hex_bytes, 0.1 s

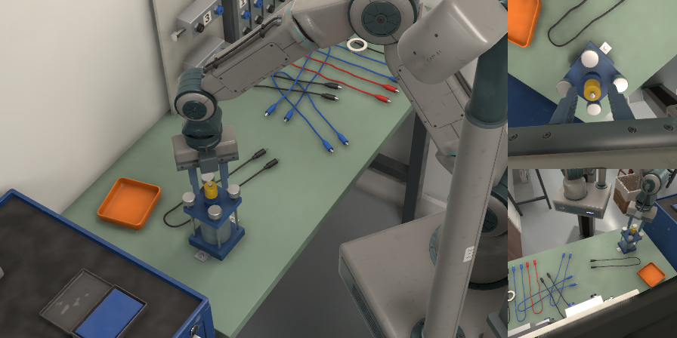R -137 1169 1033, 1 100 0, 98 -1 21, 42. Base. Camera 1336, -4 74 67, 100 5 0

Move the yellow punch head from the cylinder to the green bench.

8017FD8138008008009E3800800800
